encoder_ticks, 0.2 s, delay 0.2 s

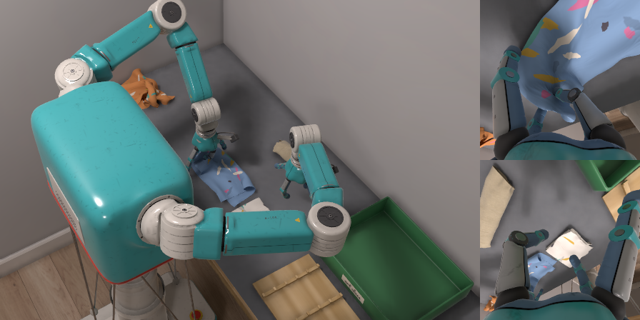R joints 76 49 -71 101 -94 86 66, 458 -175 150, -1 1 -100, -100 -1 1, 50, tips 0 -32 123, 96 0 109, 0 32 123, -95 0 110. L joints 101 35 -122 115 -96 45 15, 351 143 41, -1 3 -100, 14 -99 -3, 0, tips 0 -7 119, 75 0 122, 0 -20 121, -76 0 122. Torso joints 433. Base. Camera -270 -937 1484, 37 53 -76, 83 -55 2
2911,2605,1240,3198,979,3031,2804,50,0,-32,123,96,0,109,0,32,123,-95,0,110,3197,2451,664,3359,960,2560,2216,0,0,-7,119,75,0,122,0,-20,121,-76,0,122,433,0,0,2048

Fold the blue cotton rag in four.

2911,2604,1239,3198,979,3031,2804,50,0,-32,124,96,0,109,0,31,123,-97,0,108,3221,2411,684,3329,1028,2616,2197,0,0,-16,112,75,0,122,0,-2,112,-76,0,122,433,0,0,2048
